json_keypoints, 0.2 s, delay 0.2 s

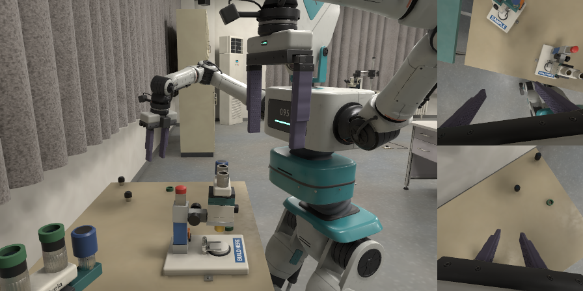R 495 -297 985, 10 -17 -98, -89 -45 -2, 50. L 401 330 1178, 0 0 -100, 0 -100 0, 128. Base. Camera 694 785 1284, -37 -90 -24, -92 38 0
{"right": {"points": [483.4, -277.0, 1102.5, 526.6, -281.1, 985.2, 464.3, -312.7, 984.2]}, "left": {"points": [400.4, 330.4, 1297.8, 400.6, 256.3, 1177.9, 400.5, 404.3, 1177.7]}, "base": [0.0, 0.0, 0.000]}

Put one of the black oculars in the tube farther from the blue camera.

{"right": {"points": [520.8, -360.9, 1026.8, 567.3, -369.2, 911.1, 506.6, -403.9, 910.3]}, "left": {"points": [400.4, 330.3, 1297.8, 400.6, 256.3, 1177.8, 400.4, 404.3, 1177.8]}}
